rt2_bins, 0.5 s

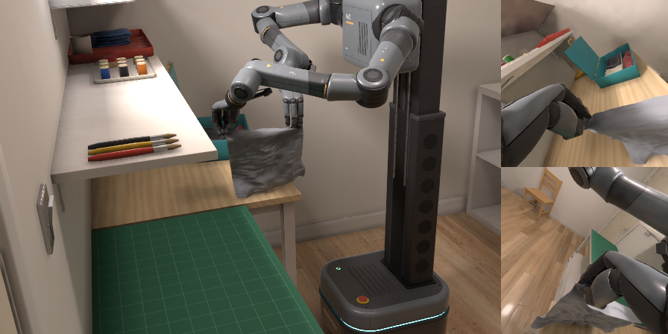R 400 130 1015, 1 7 -100, 24 97 7, 0, tips 15 45 121, 24 55 124, 6 55 124, -13 50 121. L 631 127 1018, 6 -16 -99, -37 91 -17, 0, tips 15 -47 121, 24 -54 125, 6 -53 124, -13 -49 121. Base. Camera 979 1785 1581, -22 -90 -38, -96 27 -6

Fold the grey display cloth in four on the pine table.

0 128 104 114 126 129 124 255 128 128 128 128 128 128 128 128 128 128 128 128 128 104 114 134 131 128 255 128 128 128 128 128 128 128 128 128 128 128 128 128 128 128
